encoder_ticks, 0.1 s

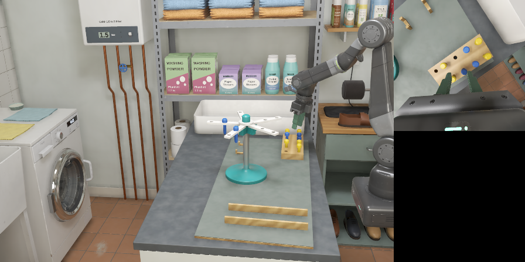R joints 34 21 98 0 50 0, 390 -297 135, 15 -10 -98, -55 -83 0, 37. Torso joints 454. Base. Camera 544 1570 819, 15 -92 -36, -99 -14 -4
2431,2288,3163,2051,2622,2047,37,454,0,0,2048

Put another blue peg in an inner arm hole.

2451,2315,3189,2044,2575,2050,37,454,0,0,2048
